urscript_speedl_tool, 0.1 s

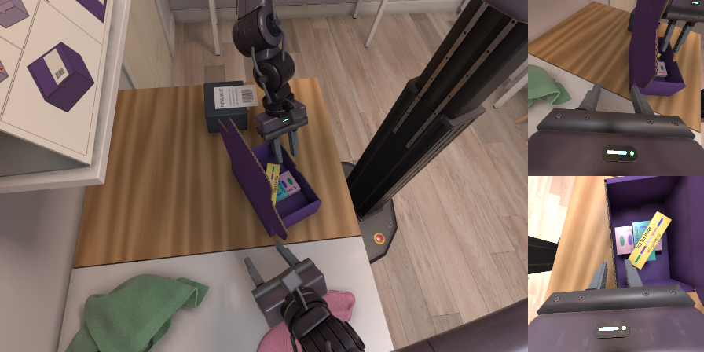R 77 603 379, 20 91 -37, -88 0 -47, 32. L 22 557 121, -40 57 71, 87 0 49, 55. Base. Camera 668, 3 88 47, 100 -4 0

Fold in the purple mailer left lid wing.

speedl(in_tool([0.006, 0.002, 0.006, 0.00, 0.00, 0.00]), a=5) # right
rq_move(182) # right
speedl(in_tool([0.000, 0.000, 0.000, 0.00, 0.00, 0.00]), a=5) # left
rq_move(127) # left
set_base([0.000, 0.000, 0.00])
